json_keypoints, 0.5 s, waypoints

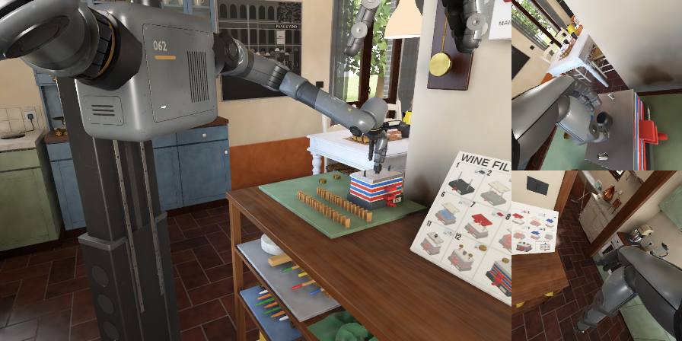R 554 -145 521, 0 0 -100, 100 0 0, 96, tips 17 -13 122, 29 106 123, 6 107 125, -18 107 121. L 473 626 167, -2 3 -100, -5 -100 -3, 41, tips 17 -18 124, 26 -75 125, 6 -75 125, -15 -75 121. Base. Camera 569 -582 499, -42 86 -30, 90 43 -3
{"right": {"points": [554.0, -145.3, 641.2, 495.9, -145.3, 521.3, 611.9, -145.3, 521.2], "thumb": [16.9, -12.7, 121.9], "index": [29.1, 106.0, 123.5], "middle": [5.6, 107.0, 124.6], "ring": [-18.0, 106.8, 121.1]}, "left": {"points": [475.6, 622.0, 286.9, 471.6, 595.7, 166.1, 474.7, 656.3, 168.0], "thumb": [17.1, -17.9, 124.1], "index": [26.1, -75.0, 124.9], "middle": [5.6, -75.3, 125.1], "ring": [-15.1, -75.2, 120.7]}, "base": [0.0, 0.0, 0.000]}

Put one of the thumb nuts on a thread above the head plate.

{"right": {"points": [553.7, -145.4, 641.3, 495.7, -145.4, 521.3, 611.7, -145.3, 521.3]}, "left": {"points": [364.7, 750.8, 249.7, 351.1, 712.0, 132.2, 353.7, 778.6, 128.8], "thumb": [17.1, -15.1, 124.1], "index": [26.1, -78.7, 124.9], "middle": [5.6, -78.1, 125.1], "ring": [-15.1, -78.9, 120.7]}}
